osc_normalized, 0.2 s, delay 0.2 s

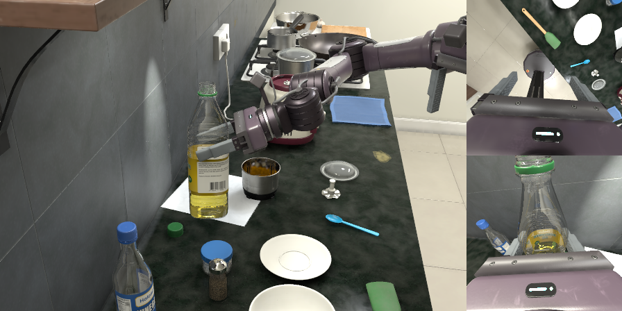R 634 -419 1171, 81 -47 -34, -52 -85 -7, 73. L 373 -50 1305, 0 0 -100, 0 -100 0, 110. Camera 1090 353 1635, -50 -73 -48, -83 56 0

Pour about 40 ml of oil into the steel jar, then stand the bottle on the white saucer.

[-0.229, 0.017, -0.014, 0.179, -0.099, -0.039, -0.23, 0.000, 0.001, 0.000, 0.000, 0.000, 0.000, -1.00]
